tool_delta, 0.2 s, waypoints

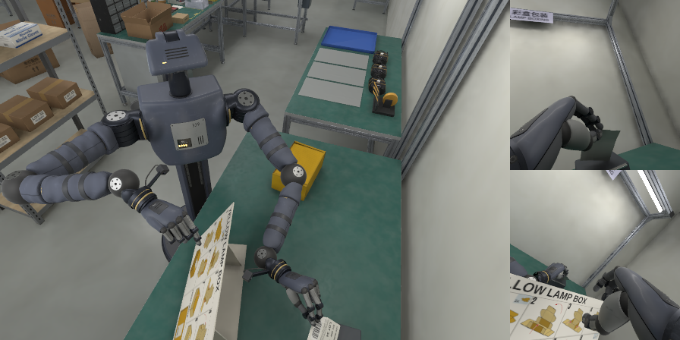R -151 665 383, 45 82 -35, 71 -56 -42, 28, tips 15 17 125, 15 77 125, 6 43 74, -10 40 66, -21 39 59. L 173 834 244, 40 39 -83, -53 84 15, 0, tips 15 -43 124, 23 -53 125, 6 -53 124, -10 -42 56, -22 -41 51. Base. Camera 1797, 2 72 69, 100 -2 0

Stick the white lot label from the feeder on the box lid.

R500500500500500500501t500500500i500499500m500500500l500500500 L497470481500500500500t501491497i499505498m500503499r500500500l500500500 B500500500
